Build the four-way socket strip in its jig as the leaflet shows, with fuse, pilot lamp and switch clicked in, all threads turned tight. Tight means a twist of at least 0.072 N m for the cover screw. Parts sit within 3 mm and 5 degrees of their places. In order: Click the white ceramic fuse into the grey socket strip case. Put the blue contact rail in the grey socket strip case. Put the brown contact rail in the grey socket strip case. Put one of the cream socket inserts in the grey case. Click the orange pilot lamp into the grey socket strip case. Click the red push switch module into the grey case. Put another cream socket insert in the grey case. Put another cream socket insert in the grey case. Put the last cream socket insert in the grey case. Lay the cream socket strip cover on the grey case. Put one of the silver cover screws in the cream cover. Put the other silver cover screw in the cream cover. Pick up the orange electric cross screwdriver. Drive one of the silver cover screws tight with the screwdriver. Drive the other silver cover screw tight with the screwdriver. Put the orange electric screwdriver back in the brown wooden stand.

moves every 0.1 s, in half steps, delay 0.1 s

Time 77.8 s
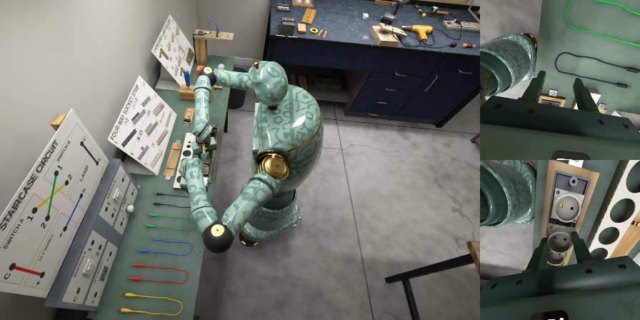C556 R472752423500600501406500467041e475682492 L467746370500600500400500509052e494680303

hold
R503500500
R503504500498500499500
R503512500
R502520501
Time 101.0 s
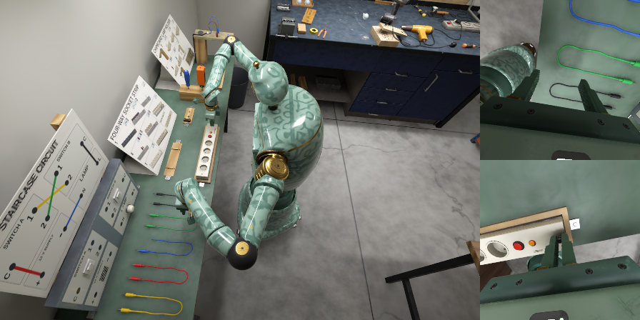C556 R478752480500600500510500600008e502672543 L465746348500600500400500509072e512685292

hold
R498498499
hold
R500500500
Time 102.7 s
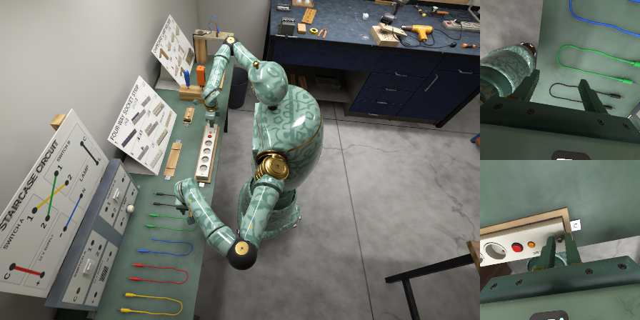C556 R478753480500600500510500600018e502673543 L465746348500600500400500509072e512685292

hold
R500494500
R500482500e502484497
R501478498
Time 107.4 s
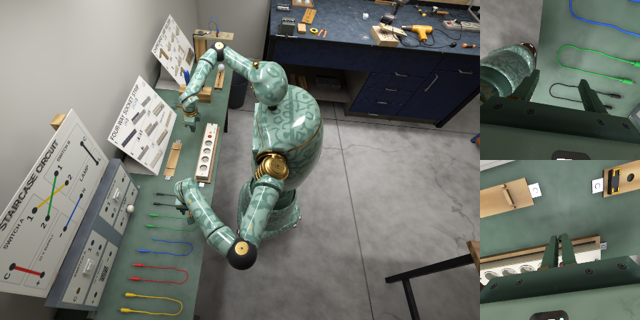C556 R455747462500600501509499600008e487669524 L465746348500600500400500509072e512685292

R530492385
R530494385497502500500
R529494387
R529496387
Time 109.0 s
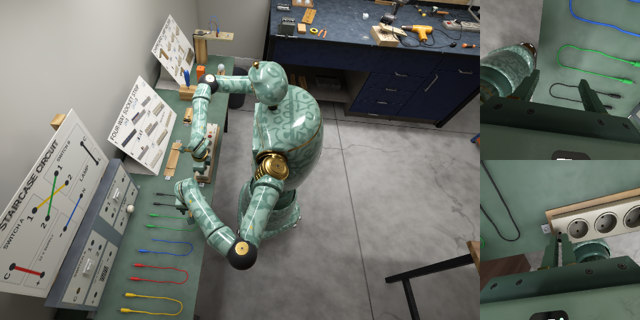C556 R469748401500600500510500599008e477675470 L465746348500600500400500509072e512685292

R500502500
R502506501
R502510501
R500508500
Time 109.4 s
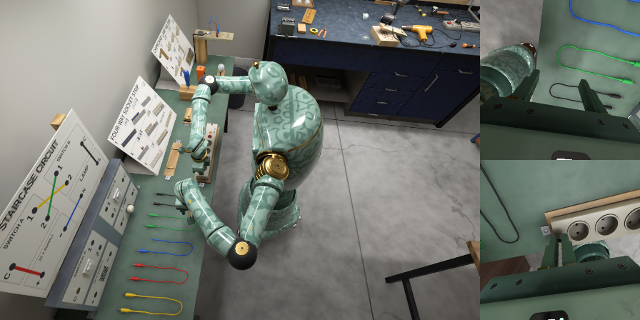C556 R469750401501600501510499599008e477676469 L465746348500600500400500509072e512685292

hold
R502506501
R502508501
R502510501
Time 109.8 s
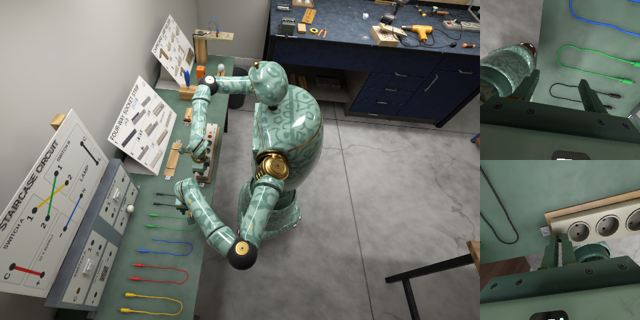C556 R469751401501600500510500599008e477676469 L465746348500600500400500509072e512685292

hold
hold
R503502500
R503498500
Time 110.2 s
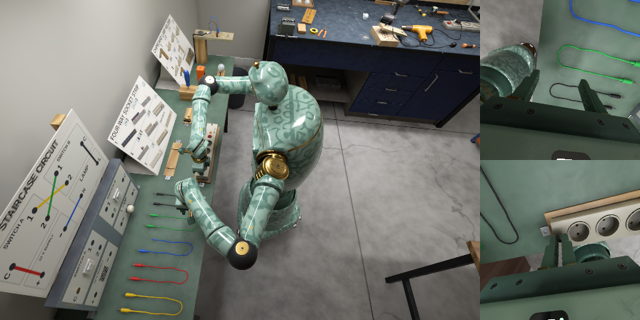C556 R469751401501600500510500599008e477676469 L465746348500600500400500509072e512685292

R503496500
hold
R500504500
R500508500
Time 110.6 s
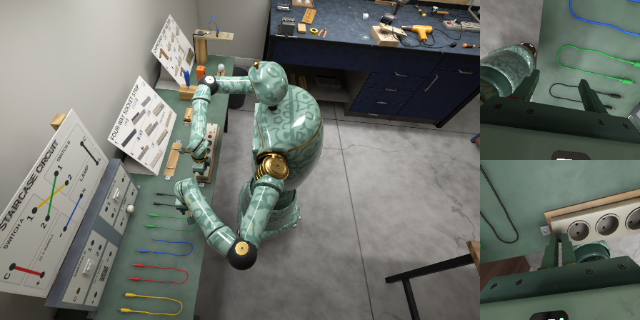C556 R469750401501600500510499599008e477676469 L465746348500600500400500509072e512685292

R502506501
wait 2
R502502501
R503498500
R503496500
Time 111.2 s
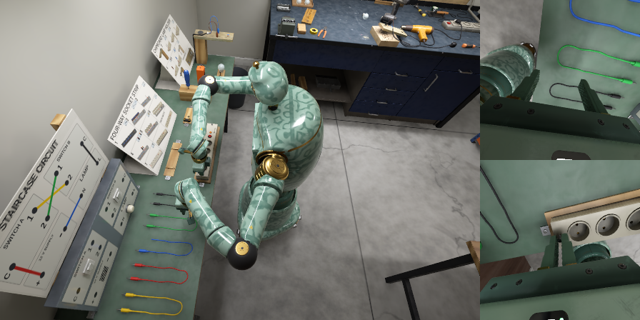C556 R469751401501600500510500599008e477676469 L465746348500600500400500509072e512685292

R503498500
R502504501
R502508501
R500506500
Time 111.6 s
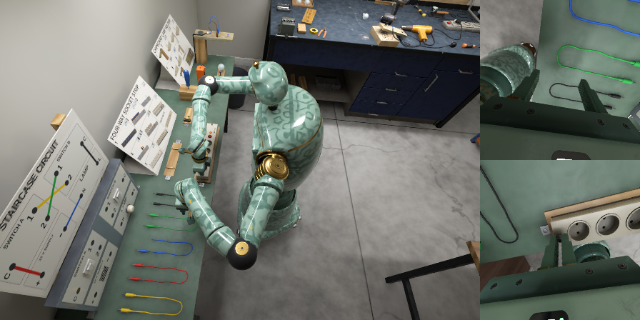C556 R469751401501600501510499599008e477676469 L465746348500600500400500509072e512685292

hold
hold
hold
R502504501
R500510500
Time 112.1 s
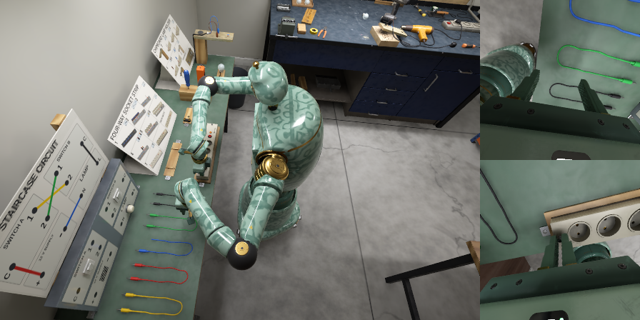C556 R469752401501600500510499599008e477677469 L465746348500600500400500509072e512685292

hold
hold
R500502500500500500510
R500502500500500500507
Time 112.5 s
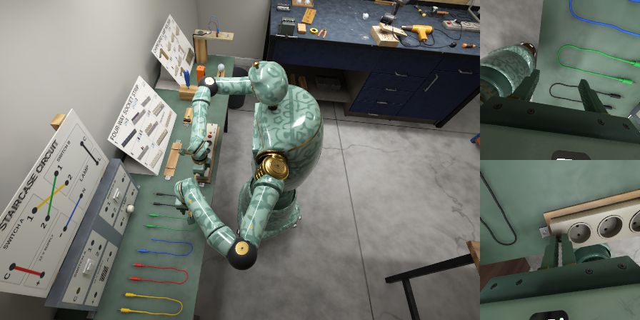C556 R469753401501600500510499599009e477678469 L465746348500600500400500509072e512685292

hold
hold
R502498501
R502488501
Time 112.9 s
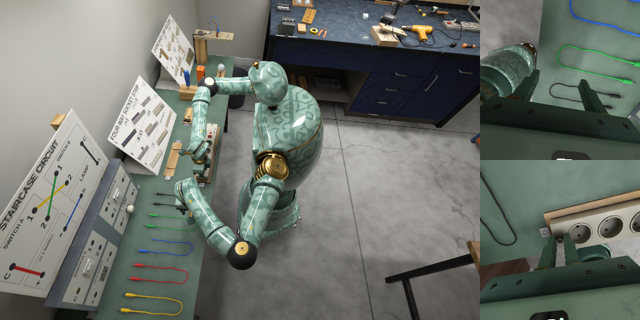C556 R469753401501600501510499599015e477678469 L465746348500600500400500509072e512685292

R500480500
R500484500
hold
hold
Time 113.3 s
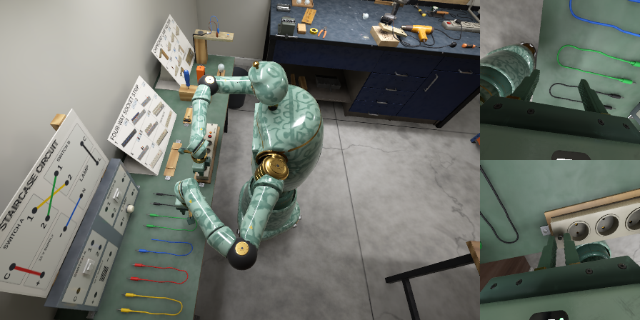C556 R469750401501600500510499599015e477676469 L465746348500600500400500509072e512685292

hold
R500488530500500500504
R497476565500500500511
R494466592
R493460610500500500508
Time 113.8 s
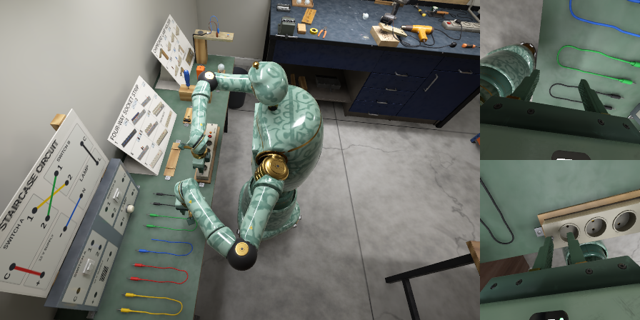C556 R469748408501600500510500599026e476673476 L465746347500600500400500509072e512685292

R491456616
R492456618501500498507
R493456620
R493456620503500500507
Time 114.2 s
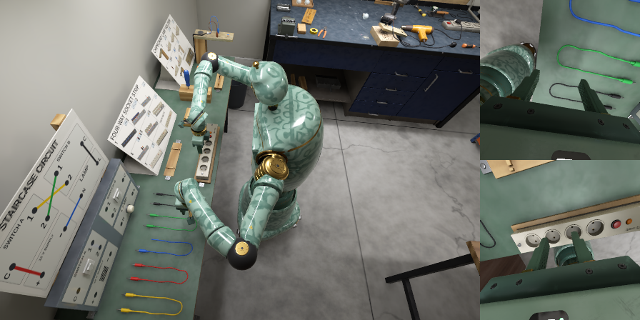C556 R467739432500600499510501599041e479666501 L465746348500600500400500509072e512685292

R492456618
R492456618501500498507
R491458620
R492458621503500500507e572478578
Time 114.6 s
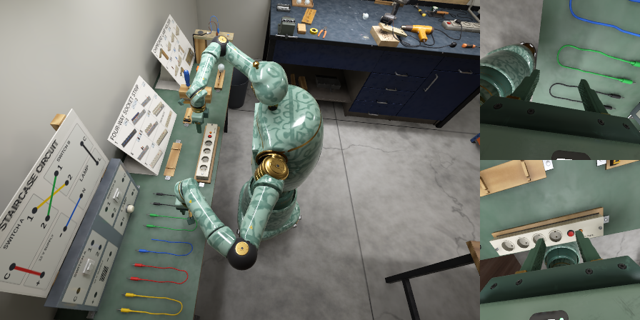C556 R465729458500600499510501600055e490661524 L465746348500600500400500509072e512685292

R493456620
R493456620502500501508
R492458621
R492458621
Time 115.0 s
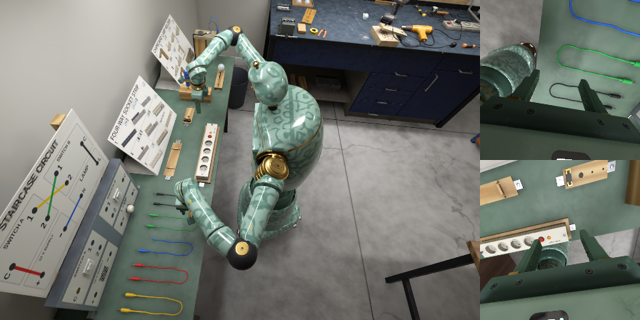C556 R464720485500600499510501600070e507658542 L465746348500600500400500509072e512685292

R492458618
R492460618
R493462620
R492462621503500500503e538516523
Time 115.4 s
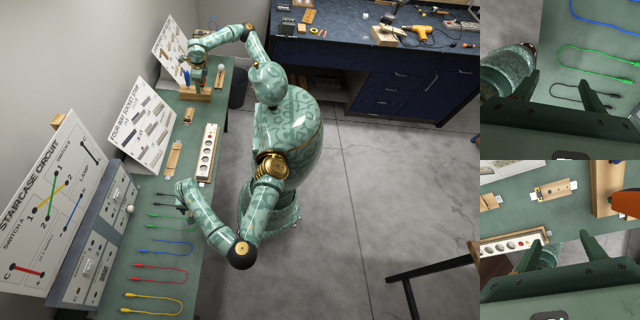C556 R462711511500600499510501600070e521659551 L465746348500600500400500509072e512685292

R492464621e524520518
R493472617e516514512
R494482595e510510507
R496492569
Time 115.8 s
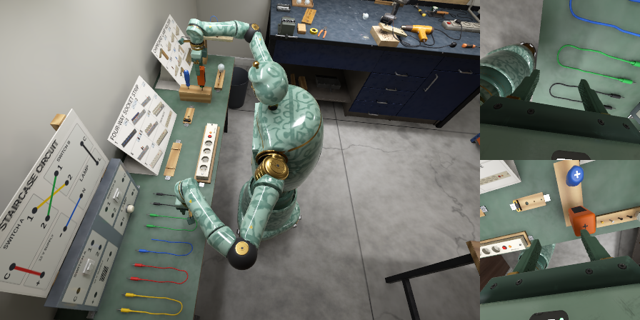C556 R460704537500600499509501600073e528663555 L465746348500600500400500509072e512685292

R499498539
hold
hold
hold
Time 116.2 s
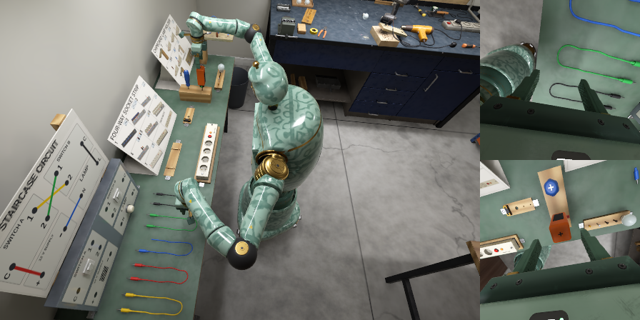C556 R459703546500600500509500600073e529663556 L465746348500600500400500509072e512685292

R504524501500498500500
R507550500500496500500
R506564499500496500500
R503566500
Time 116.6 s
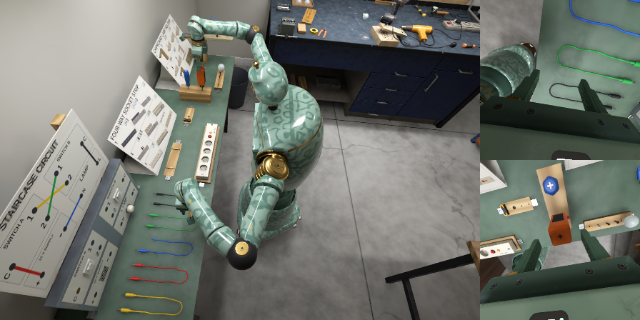C556 R460709546500600500508500600073e530666557 L465746348500600500400500509072e512685292

R500566500
R500562500
R503550500
R502534501
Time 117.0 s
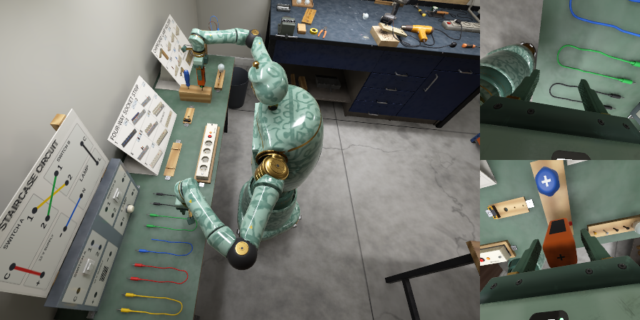C556 R460724546500600500507500600073e530673559 L465746348500600500400500509072e512685292

R500516500
hold
hold
R503498500500500500460
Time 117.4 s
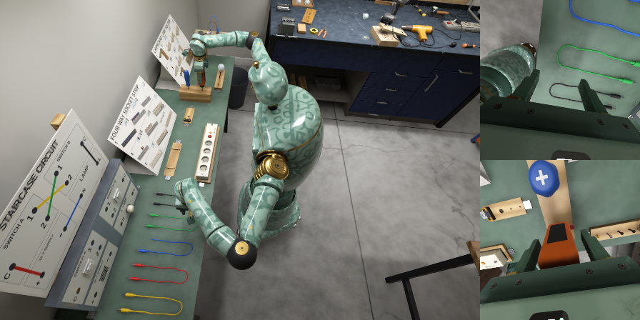C556 R460728546500600500507500600073e531675560 L465746348500600500400500509072e512685292

R502500501500500500460
R500500500500500500460
R500500500500500500490
R502500501502500501490
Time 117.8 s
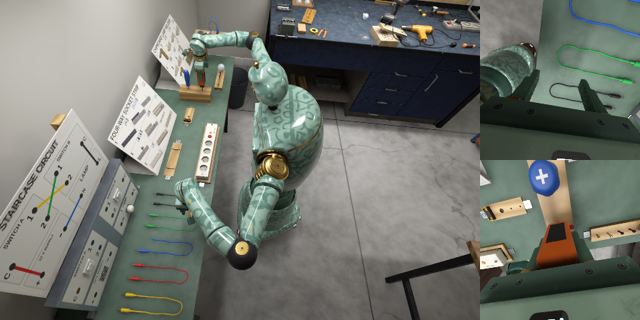C556 R460728546500600500507500600042e531675560 L465746348500600500400500509072e512685292

R502500501502500501490
hold
hold
hold
hold
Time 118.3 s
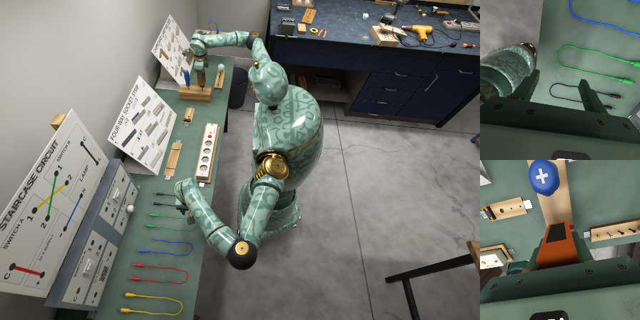C556 R460728546500600500507500600042e531675560 L465746348500600500400500509072e512685292

R500476500
R500454500
R500440500
R502438501
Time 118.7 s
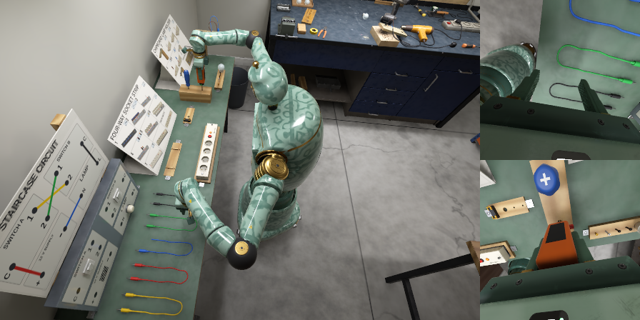C556 R460722546500600499507501600042e531673559 L465746348500600500400500509072e512685292

R502442501
R501448496503500500500
R501458471
R504474441e490478490
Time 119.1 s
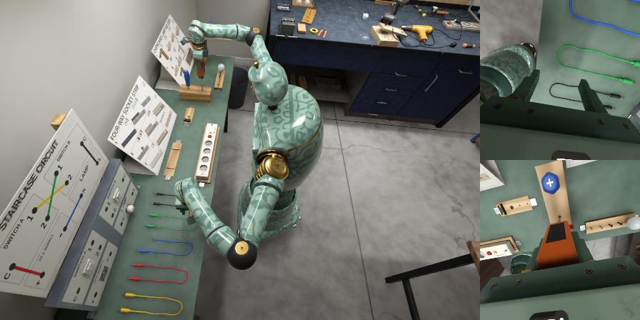C556 R460711545500600500507500600042e530669558 L465746348500600500400500509072e512685292

R507484410e486480489
R509490390e474484485
R508494382e466486482
R509498380e459484477
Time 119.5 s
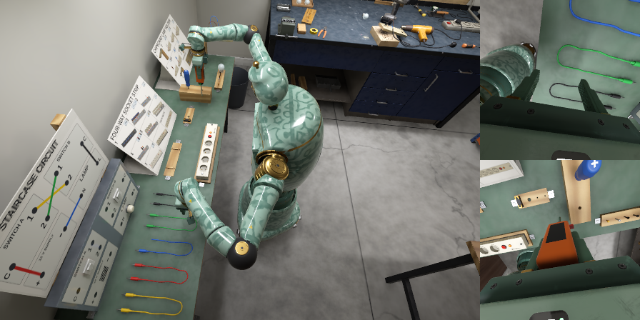C556 R462708524500600501507499600042e526664555 L465746348500600500400500509072e512685293

R509498380497502500500
R509500380
R509502380
R509502380
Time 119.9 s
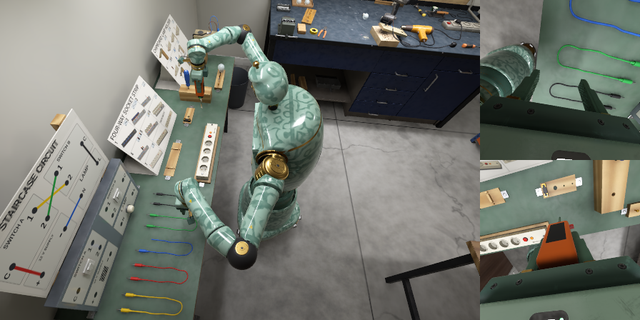C556 R463708498500600501508499600042e516661549 L465746348500600500400500509072e512685293

R511502378
R509502380
R509504380
R509504380e439488417
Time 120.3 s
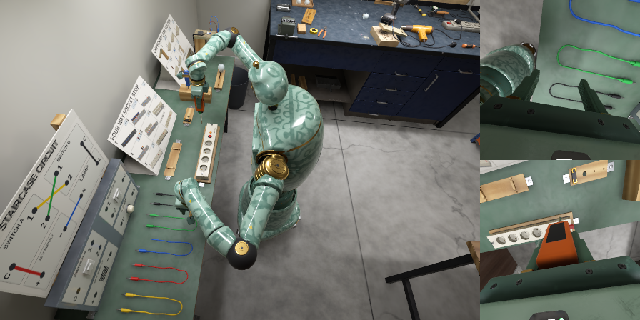C556 R465709472500600501508499600042e501658536 L465746348500600500400500509072e512685293

R509504380499502502500
R509504380
R511504378
R509504380497500500500
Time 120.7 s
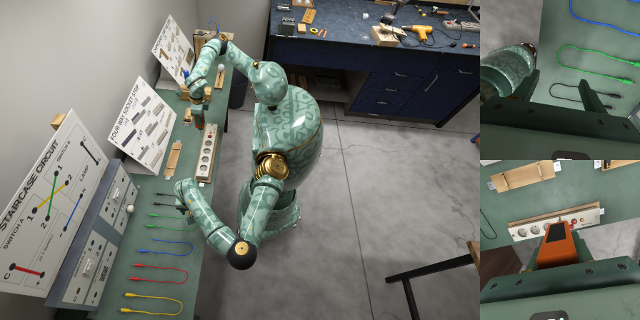C556 R467711445500600502509498600042e488656516 L465746348500600500400500509072e512685292

R508504379
R508506379
R508506382
R509504387
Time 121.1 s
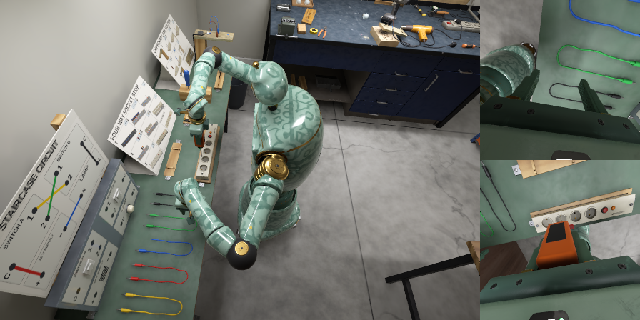C556 R468713419500600501509499600042e481657492 L465746348500600500400500509072e512685292

R508502409
R505502436
R502500467
hold
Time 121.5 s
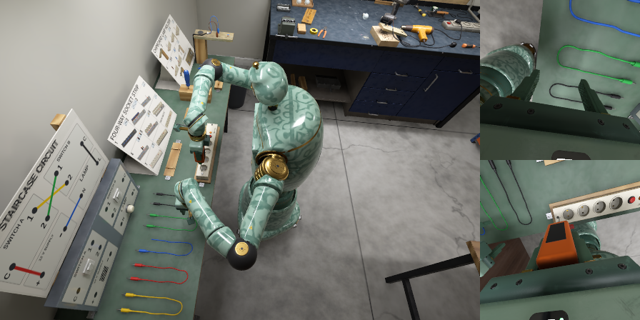C556 R470714401500600501509499600042e482658472 L465746347500600500400500509072e512685292

hold
hold
R501498498
R500502497
